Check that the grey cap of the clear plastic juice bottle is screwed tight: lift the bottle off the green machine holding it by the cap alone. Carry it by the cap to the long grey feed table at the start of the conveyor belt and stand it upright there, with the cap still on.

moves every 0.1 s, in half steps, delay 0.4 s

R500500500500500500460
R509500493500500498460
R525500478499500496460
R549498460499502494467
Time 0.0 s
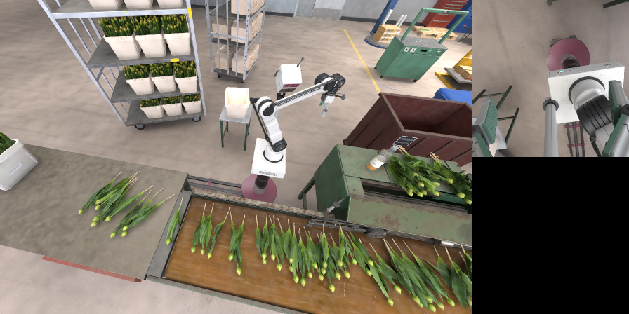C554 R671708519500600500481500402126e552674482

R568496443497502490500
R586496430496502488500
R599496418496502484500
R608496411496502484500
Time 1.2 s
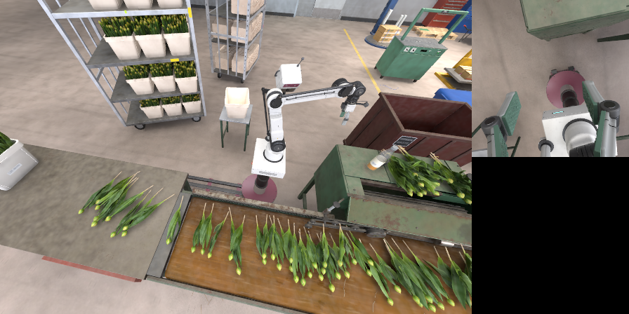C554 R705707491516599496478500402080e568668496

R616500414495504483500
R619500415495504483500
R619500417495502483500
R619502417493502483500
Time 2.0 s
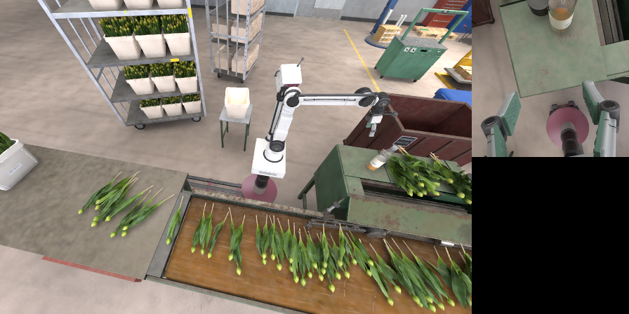C554 R746707461534594491475500403080e601665495

R611510443496502484500
R595510457496502486500
R574508468
R550506482499502492500
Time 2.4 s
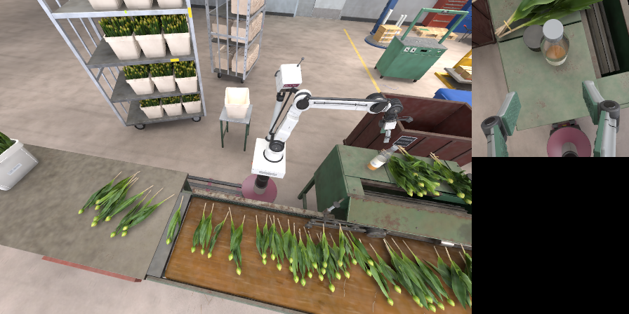C554 R766708448542590488473500404080e617667490

R527504492
hold
hold
R502502500500500500486
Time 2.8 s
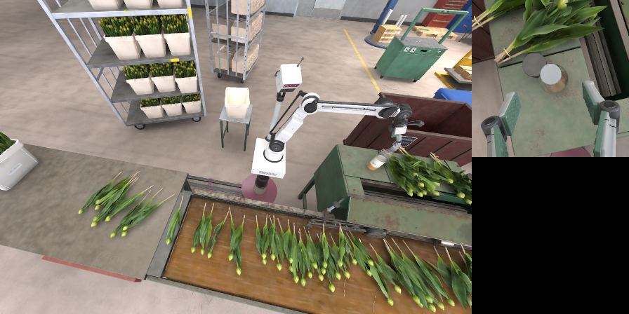C554 R778709443547587486472500404080e626669487

R510520497
R517542493500500500477
R523556492
R525558492
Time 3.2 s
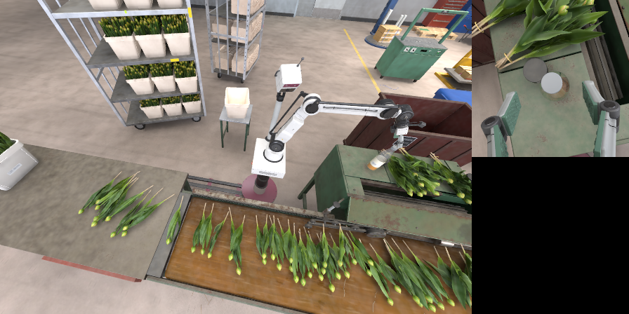C554 R781709442548587486472500404078e629670486

R521544493
R517530495
R510516497
hold
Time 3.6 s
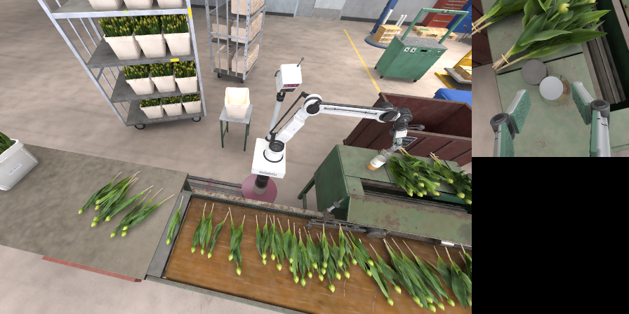C554 R784717441548587486472500404056e631671485

hold
R500500500500500500460
hold
hold
